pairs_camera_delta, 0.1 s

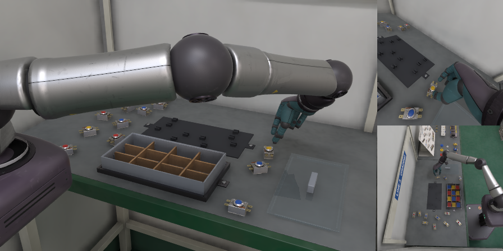R 222 22 962, -35 83 44, 12 -43 90, 17, tips 15 24 125, 16 69 126, 6 43 74, -10 40 66, -21 39 59. Camera 501, 0 -90 -43

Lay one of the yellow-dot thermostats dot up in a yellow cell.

position x=-7 y=+9 z=+7 rotation rx=+0.0 ry=+0.0 rz=-0.1 grip=-1 thumb thumb_x=+0 thumb_y=+0 thumb_z=+0 index index_x=+0 index_y=+0 index_z=+0 middle middle_x=+0 middle_y=+0 middle_z=+0 ring ring_x=+0 ring_y=+0 ring_z=+0 little little_x=+0 little_y=+0 little_z=-1
